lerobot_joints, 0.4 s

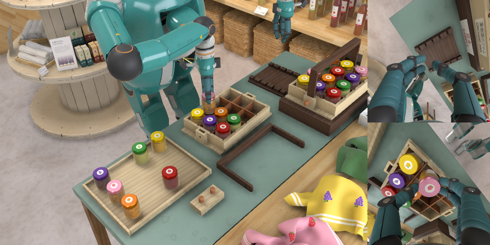R joints 91 48 -77 128 80 -89 -38, 339 -82 904, 9 -6 -99, -74 67 -10, 38, tips 0 -27 145, 12 28 146, -12 27 146. L joints 79 93 -65 132 -82 82 28, 340 296 961, -1 0 -100, 87 -50 -1, 12, tips 0 15 146, 12 -14 147, -12 -14 146. Torso joints 468. Base. Camera 1131 -807 1711, -60 46 -65, 66 74 -8
{"right_j1.pos": 90.8, "right_j2.pos": 47.6, "right_j3.pos": -77.4, "right_j4.pos": 128.2, "right_j5.pos": 79.6, "right_j6.pos": -88.7, "right_j7.pos": -37.9, "right_grip.pos": 30, "right_thumb_x.pos": 0.0, "right_thumb_y.pos": -27.3, "right_thumb_z.pos": 144.7, "right_index_x.pos": 11.5, "right_index_y.pos": 27.8, "right_index_z.pos": 146.1, "right_middle_x.pos": -11.5, "right_middle_y.pos": 27.4, "right_middle_z.pos": 146.4, "left_j1.pos": 79.2, "left_j2.pos": 92.7, "left_j3.pos": -64.6, "left_j4.pos": 131.9, "left_j5.pos": -82.4, "left_j6.pos": 82.3, "left_j7.pos": 28.4, "left_grip.pos": 9, "left_thumb_x.pos": 0.0, "left_thumb_y.pos": 15.0, "left_thumb_z.pos": 145.8, "left_index_x.pos": 11.5, "left_index_y.pos": -13.6, "left_index_z.pos": 146.6, "left_middle_x.pos": -11.5, "left_middle_y.pos": -13.8, "left_middle_z.pos": 146.2, "t1.pos": 467.9, "forward.pos": 0.0, "left.pos": 0.0, "turn_left.pos": 0.0}

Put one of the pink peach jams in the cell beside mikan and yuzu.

{"right_j1.pos": 86.8, "right_j2.pos": 51.8, "right_j3.pos": -76.1, "right_j4.pos": 124.4, "right_j5.pos": 83.7, "right_j6.pos": -82.6, "right_j7.pos": -47.0, "right_grip.pos": 18, "right_thumb_x.pos": 0.0, "right_thumb_y.pos": -1.3, "right_thumb_z.pos": 135.7, "right_index_x.pos": 11.5, "right_index_y.pos": 4.8, "right_index_z.pos": 139.1, "right_middle_x.pos": -11.5, "right_middle_y.pos": 5.4, "right_middle_z.pos": 139.4, "left_j1.pos": 78.9, "left_j2.pos": 92.5, "left_j3.pos": -64.9, "left_j4.pos": 131.7, "left_j5.pos": -82.6, "left_j6.pos": 82.2, "left_j7.pos": 28.4, "left_grip.pos": 9, "left_thumb_x.pos": 0.0, "left_thumb_y.pos": 14.9, "left_thumb_z.pos": 145.9, "left_index_x.pos": 11.5, "left_index_y.pos": -12.9, "left_index_z.pos": 146.6, "left_middle_x.pos": -11.5, "left_middle_y.pos": -13.1, "left_middle_z.pos": 146.2, "t1.pos": 469.0, "forward.pos": 0.0, "left.pos": 0.0, "turn_left.pos": 0.0}
